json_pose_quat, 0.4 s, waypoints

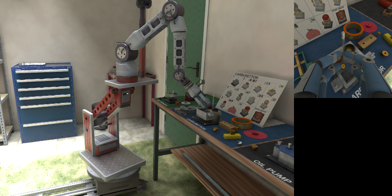R 742 237 99, 58 42 -70, 59 -81 0, 5, tips 18 -10 146, 18 11 146, -18 12 147, -18 -12 147. Base. Camera 1515 -885 473, -75 62 -25, 63 77 1
{"arm": {"position": [0.742, 0.237, 0.099], "rotation": [0.119, -0.877, -0.285, -0.367], "gripper": 0.005, "thumb": [0.018, -0.010, 0.146], "index": [0.018, 0.011, 0.146], "middle": [-0.018, 0.012, 0.147], "ring": [-0.018, -0.012, 0.147]}, "base": [0.000, 0.000, 0.000]}

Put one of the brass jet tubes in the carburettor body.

{"arm": {"position": [0.742, 0.237, 0.100], "gripper": 0.017, "thumb": [0.018, -0.017, 0.146], "index": [0.018, 0.017, 0.146], "middle": [-0.018, 0.006, 0.142], "ring": [-0.018, -0.007, 0.143]}}
